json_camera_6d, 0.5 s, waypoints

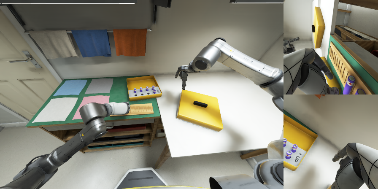R 247 -82 621, 0 70 71, -7 -71 70, 74, tips 9 -10 133, 17 112 134, 7 47 80, -11 44 71. L -115 83 613, -4 -6 100, -100 1 -4, 11, tips 15 -32 134, 16 -70 136, 7 -47 80, -11 -44 71. Base. Head -4 45. Camera 563, 0 -70 -71
{"right": {"position": [0.247, -0.082, 0.621], "rotation": [-0.998, 0.045, -0.047, -0.065, -0.710, 0.701], "gripper": 0.074, "thumb": [0.009, -0.010, 0.133], "index": [0.017, 0.112, 0.134], "middle": [0.007, 0.047, 0.080], "ring": [-0.011, 0.044, 0.071]}, "left": {"position": [-0.115, 0.083, 0.613], "rotation": [0.009, 0.998, 0.059, -0.999, 0.011, -0.044], "gripper": 0.011, "thumb": [0.015, -0.032, 0.134], "index": [0.016, -0.070, 0.136], "middle": [0.007, -0.047, 0.080], "ring": [-0.011, -0.044, 0.071]}, "base": [0.000, 0.000, 0.000], "head": [-0.064, 0.790]}

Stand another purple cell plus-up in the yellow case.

{"right": {"position": [0.247, -0.082, 0.621], "rotation": [-0.998, 0.046, -0.045, -0.065, -0.710, 0.701], "gripper": 0.074, "thumb": [0.009, -0.010, 0.133], "index": [0.017, 0.112, 0.134], "middle": [0.006, 0.047, 0.081], "ring": [-0.011, 0.043, 0.072]}, "left": {"position": [-0.122, 0.115, 0.644], "rotation": [0.025, 0.999, 0.044, -0.997, 0.029, -0.072], "gripper": 0.010, "thumb": [0.016, -0.032, 0.134], "index": [0.016, -0.070, 0.136], "middle": [0.007, -0.047, 0.080], "ring": [-0.011, -0.044, 0.072]}, "base": [0.000, 0.000, 0.000], "head": [-0.064, 0.790]}
